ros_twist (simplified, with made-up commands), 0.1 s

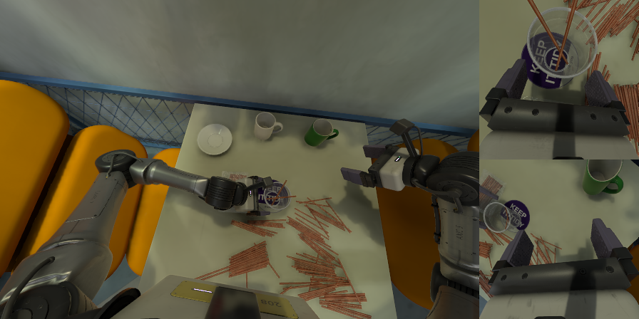R 412 -294 209, 40 46 -79, 75 -66 -1, 94. L 304 -57 69, 12 -73 -67, -99 -16 0, 94. Camera 215 8 621, 36 5 -93, 14 -99 0

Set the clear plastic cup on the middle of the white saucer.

right_twist: {linear: {x: 0.000, y: 0.000, z: 0.000}, angular: {x: 0.00, y: 0.00, z: 0.00}}
right_gripper: {position: 0.094}
left_twist: {linear: {x: 0.019, y: -0.095, z: -0.040}, angular: {x: 0.00, y: 0.00, z: 0.00}}
left_gripper: {position: 0.091}
